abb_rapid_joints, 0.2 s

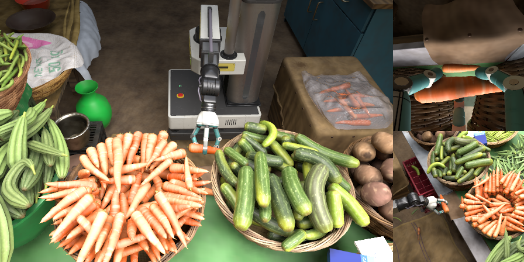R joints -86 66 66 -4 -44 -54, 116 745 92, 11 72 -69, -81 47 36, 49, tips 0 -37 147, 33 19 147, -19 12 152. Torso joints 257. Camera 216 1471 991, -6 -67 -74, -100 6 3
MoveAbsJ [-85.6,66.2,66.2,-4.3,-43.8,-53.8], vmax, fine, tool0;
g_MoveTo 48.9;
Set_thumb [0.0,-36.8,146.7];
Set_index [33.0,19.0,146.7];
Set_middle [-18.8,12.2,152.3];
Set_torso [256.7];

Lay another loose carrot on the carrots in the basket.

MoveAbsJ [-85.6,60.3,60.3,-4.6,-42.7,-53.7], vmax, fine, tool0;
g_MoveTo 34.4;
Set_thumb [0.0,-35.5,146.5];
Set_index [30.5,19.4,146.3];
Set_middle [-14.3,9.9,151.0];
